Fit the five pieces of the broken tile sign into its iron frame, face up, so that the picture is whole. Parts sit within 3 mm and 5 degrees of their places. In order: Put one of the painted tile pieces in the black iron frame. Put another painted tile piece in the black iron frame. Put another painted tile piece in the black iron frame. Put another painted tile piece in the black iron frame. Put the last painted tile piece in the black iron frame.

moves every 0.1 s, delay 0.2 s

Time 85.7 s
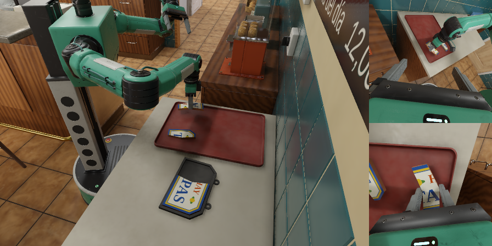C540 R508664484500600499502501600042e469592401 L495602548525563427422468446110e466630654

hold
R500500500
hold
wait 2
R499493489500514500500
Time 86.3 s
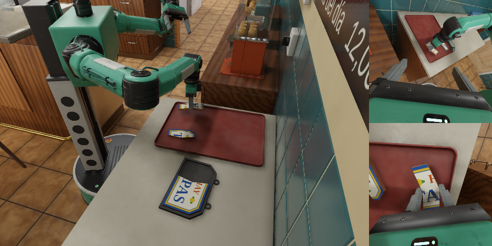C540 R509664484500600499502501600042e469592401 L495602548525563427422468446110e466630654

R499488477500528500500
R499489470500534499500e478496480
R500493468500534499500e479498483
R500495468500534500500e478502482
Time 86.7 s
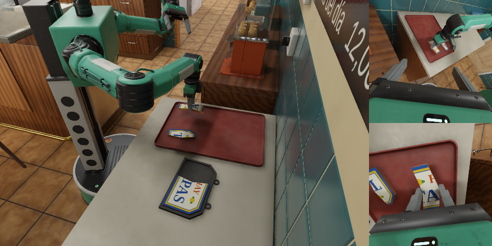C540 R509661476501600499534500594042e463591395 L495602548525563427422468446110e466630654

R500496468500534500500e478503483
R500497467500534500500e478503484
R500498467500534500500e478504485
R500498467500534500500e479504487
